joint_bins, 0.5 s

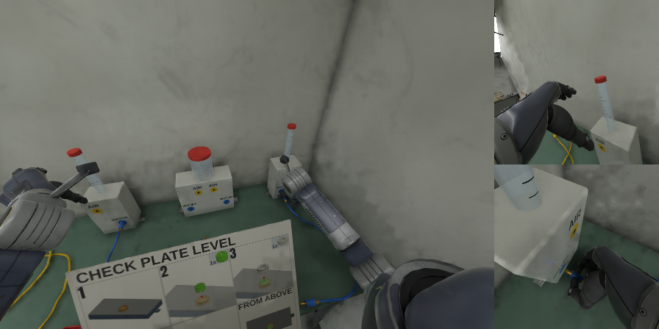R joints 54 43 -63 94 16 -94 109, 548 -323 33, 40 31 -86, 10 -95 -30, 2, tips 20 34 107, 18 57 109, 7 45 63, -10 43 55, -22 42 50. L joints 55 61 -64 117 -3 -91 78, 562 329 279, 67 14 -73, -47 -67 -57, 96, tips 15 12 123, 21 -106 124, 4 -106 125, -13 -107 122, -28 -104 102. Torso joints 520. Base. Camera 116 -26 595, 76 -24 -61, -30 -95 0

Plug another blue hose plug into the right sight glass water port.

122 132 131 120 129 131 128 1 128 128 128 128 128 128 128 128 128 128 128 128 128 128 128 128 128 128 128 128 128 128 255 128 128 128 128 128 128 128 128 128 128 128 128 128 128 128 128 128 128 128
